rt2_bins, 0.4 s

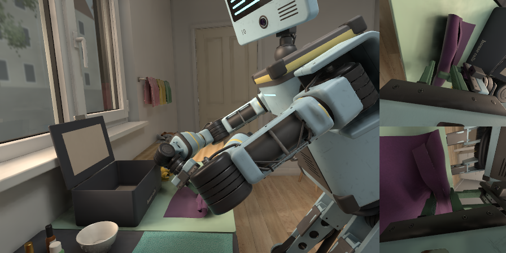R 393 -10 33, -75 17 -63, -65 -1 76, 31. L 364 25 58, 62 -17 -76, 77 -1 63, 39. Base. Camera 332 792 389, 13 -98 -14, -99 -13 -5

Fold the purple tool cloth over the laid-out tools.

0 128 128 128 128 128 128 193 139 125 114 128 128 128 165 128 128 128
